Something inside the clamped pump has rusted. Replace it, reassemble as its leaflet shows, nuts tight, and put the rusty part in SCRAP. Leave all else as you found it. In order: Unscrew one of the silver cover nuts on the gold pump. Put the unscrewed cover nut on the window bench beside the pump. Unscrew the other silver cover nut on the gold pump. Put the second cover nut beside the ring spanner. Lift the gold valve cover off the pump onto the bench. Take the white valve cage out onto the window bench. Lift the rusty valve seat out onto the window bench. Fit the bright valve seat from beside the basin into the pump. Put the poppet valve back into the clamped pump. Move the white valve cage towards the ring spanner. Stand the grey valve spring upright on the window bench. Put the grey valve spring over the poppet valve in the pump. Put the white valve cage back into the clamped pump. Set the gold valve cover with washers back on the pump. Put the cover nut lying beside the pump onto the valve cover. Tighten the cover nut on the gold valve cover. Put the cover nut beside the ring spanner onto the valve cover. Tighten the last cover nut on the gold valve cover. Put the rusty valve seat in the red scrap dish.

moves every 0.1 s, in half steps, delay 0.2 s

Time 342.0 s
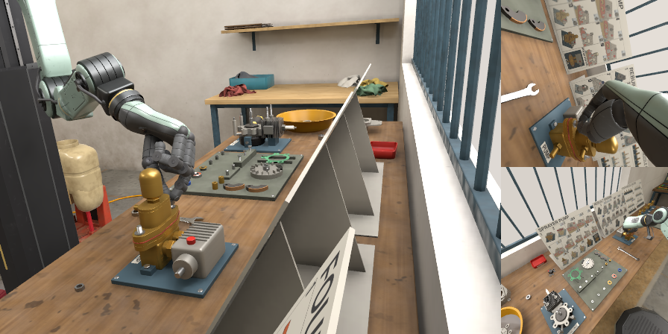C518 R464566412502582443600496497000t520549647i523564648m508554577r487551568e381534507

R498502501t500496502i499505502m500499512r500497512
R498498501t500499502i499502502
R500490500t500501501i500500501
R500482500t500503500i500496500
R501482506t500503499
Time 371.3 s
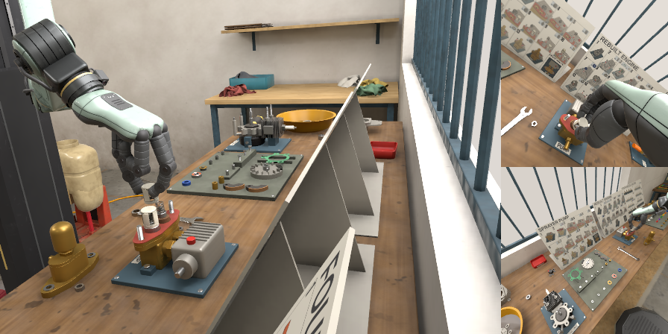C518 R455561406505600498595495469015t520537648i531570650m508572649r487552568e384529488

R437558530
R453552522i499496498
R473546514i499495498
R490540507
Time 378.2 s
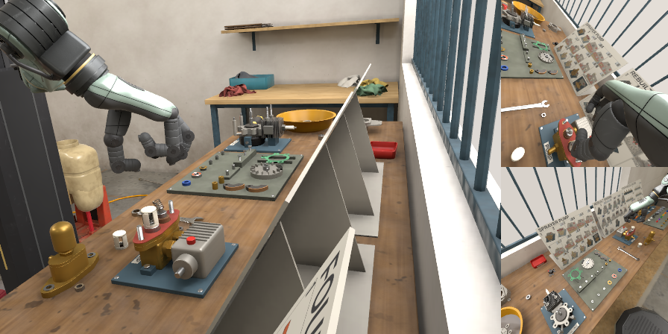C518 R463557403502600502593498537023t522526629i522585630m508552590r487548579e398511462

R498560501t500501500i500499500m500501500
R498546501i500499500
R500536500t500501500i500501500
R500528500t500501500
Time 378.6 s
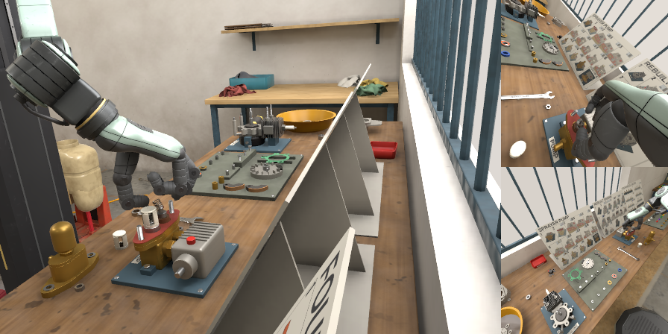C518 R463571403502600501593498537021t522528629i523583630m508553590r487548579e397511463

R500520500
R498512501
hold
hold
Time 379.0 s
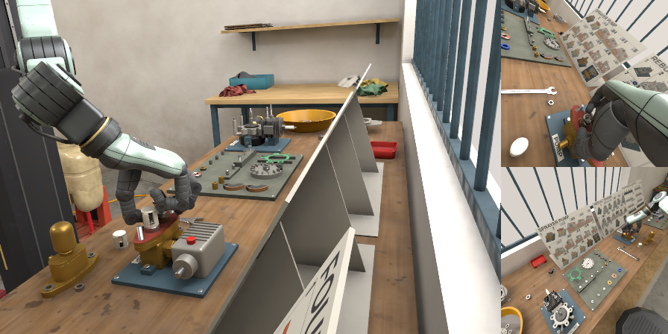C518 R463576403502600501593498537020t522529629i523584630m508553590r487548579e397511463

hold
Rt500503500i500497501
Rt500505500i500496501
Ri500495500
Ri501495500
Ri501495500
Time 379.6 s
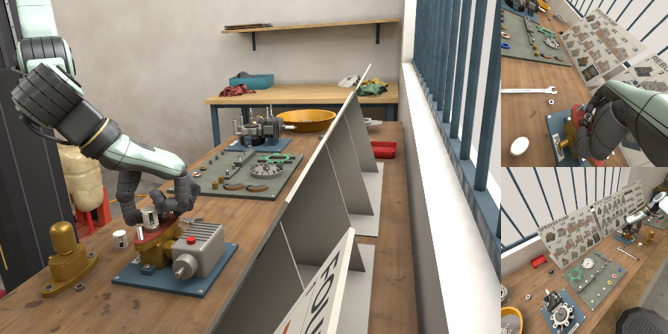C518 R462576403502600501593498537015t522532629i523581631m508553590r487548579e397512463

Rt500501500i501495500
Rt500502500i500495500
Rt500503500i500495500
Rt500499500i500498500
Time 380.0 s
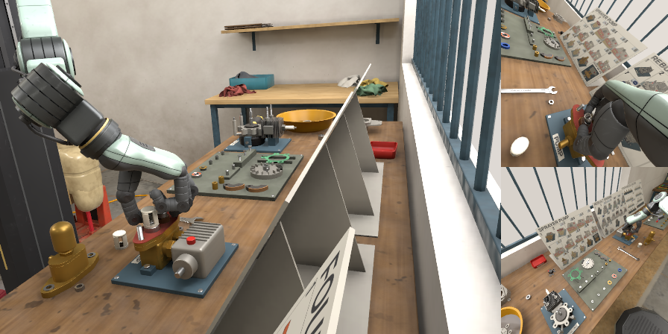C518 R462576403502600501593498537010t522535629i524575631m508553590r487548579e397512463

Rt500502499i500497498m500500499r500500499
Rt501506497i501495496m500499496r500500497
Rt501509496i502492496r500500496
Rt501507497i501493497m500500496r500500496
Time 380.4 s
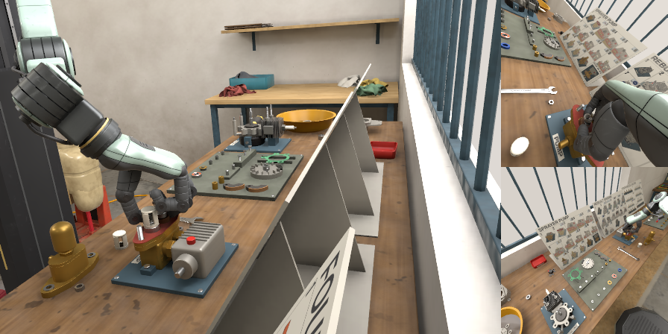C518 R462576403502600501593498537008t522535629i524573630m508553589r487548579e397512463

Rt500503498i500496498m500500496r500500497
Rm500500496r500500497
Ri501496498m500500496r500501497
Rm500500496r500501497
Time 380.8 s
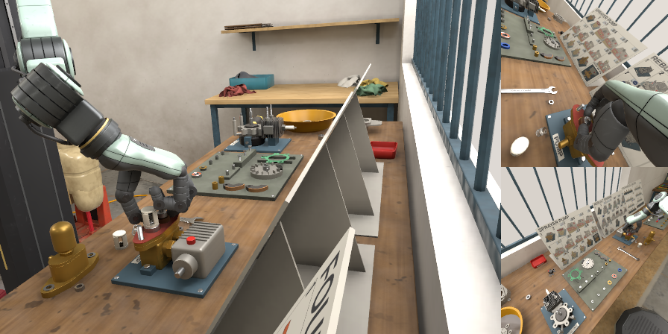C518 R462576403502600501593498537008t522536629i524573630m508552583r487548574e397512463

Rm500500496r500501497
hold
Rm500501497r500501497
hold
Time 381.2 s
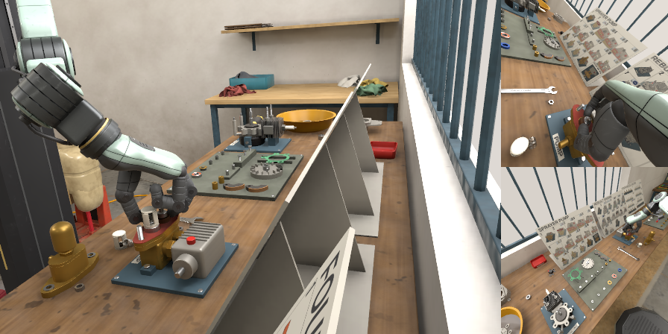C518 R462576403502600501593498537008t522536629i524574630m508552578r487550570e397512463

hold
R500496500m500501499r500502499
R500490500
R500486500
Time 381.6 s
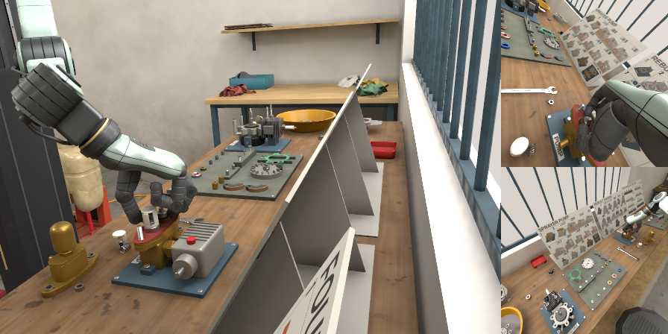C518 R462576403502600501593498537008t522536629i524574630m508553576r487550568e397512463

R501484502
R501476502
R500464500t500504498i500495498
R494466507i501494497
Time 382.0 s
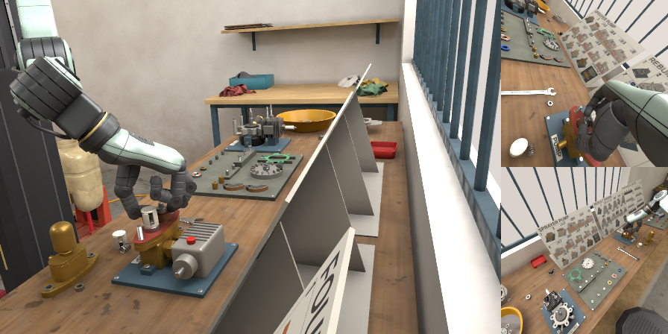C518 R463572403502600501593498537009t522536629i524574630m508554575r487552567e397512464

R485480515t500506497i501493497
R470494532t501507497i502492496
R454504550t501508496i502491496
R442512562t501509496i502490496
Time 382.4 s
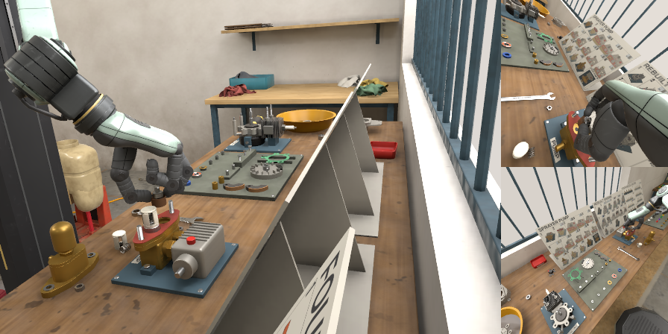C518 R460567405502600500593498537009t522536629i524574630m508554575r487552567e394516468

R436518569t501510495i501489495
R443526564t501510496
R456538550
R472552532
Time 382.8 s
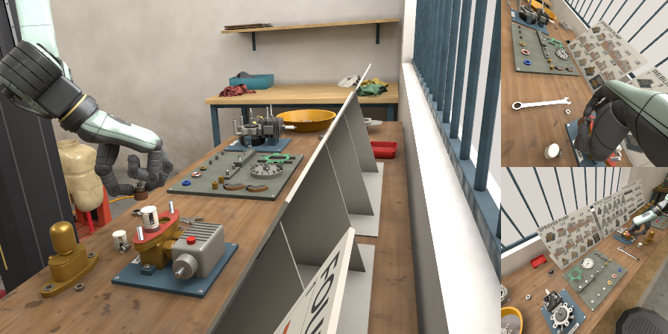C518 R447569419503600500593498537008t522536629i524573631m508554575r487552567e385527483

R487566514
R495566504
R498552501
R500536500
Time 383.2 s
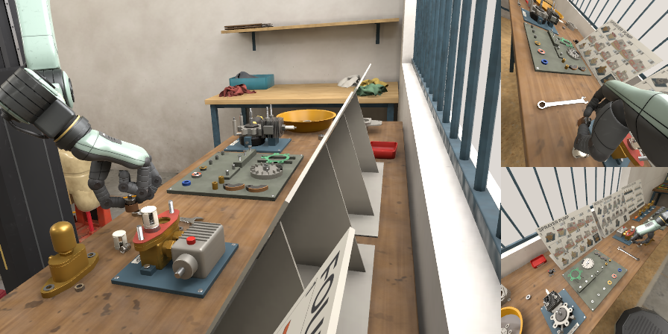C518 R442582425502600501593497537008t522536629i524573631m508554575r487552567e382529488

R500524500
R500518500
R500516500
R500512500
